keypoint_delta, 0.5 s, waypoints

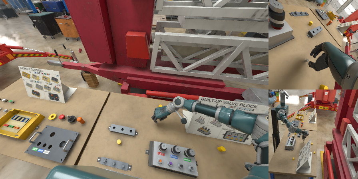R 178 660 267, 0 100 0, -99 0 -13, 21, tips 15 28 124, 24 65 125, 6 65 125, -10 40 66, -21 39 59. Base. Camera 733, 0 76 65, 100 0 0

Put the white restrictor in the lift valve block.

R500538499506499504497500503t500501500i500499500m500499500r500500500l501500499 B500500500
